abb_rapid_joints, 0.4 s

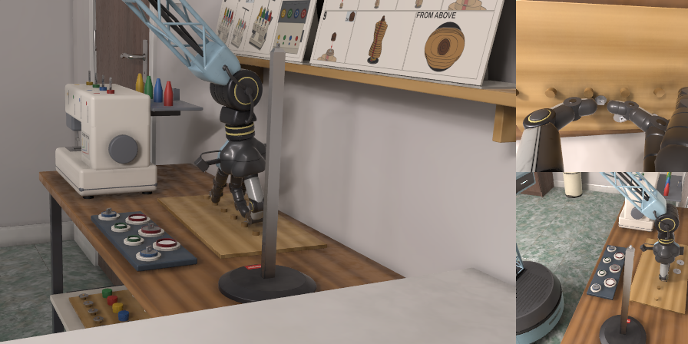R joints 6 67 17 68 -19 39 -80, 938 60 20, 15 6 -99, -7 100 5, 15, tips 0 -20 157, 30 124 157, 0 18 160, -30 124 157. Torso joints 504. Camera 507 -1286 418, 31 93 -21, 95 -31 4
MoveAbsJ [6.3,67.1,17.0,67.8,-19.1,38.7,-80.3], vmax, fine, tool0;
g_MoveTo 15.1;
Set_thumb [0.0,-20.1,157.5];
Set_index [30.3,124.2,157.3];
Set_middle [0.0,18.3,159.9];
Set_ring [-30.3,124.4,156.8];
Set_torso [504.4];

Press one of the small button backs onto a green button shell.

g_MoveTo 2.3;
Set_thumb [0.0,-14.1,157.5];
Set_index [30.3,124.4,157.2];
Set_middle [0.0,10.6,160.0];
Set_ring [-30.3,123.9,157.3];
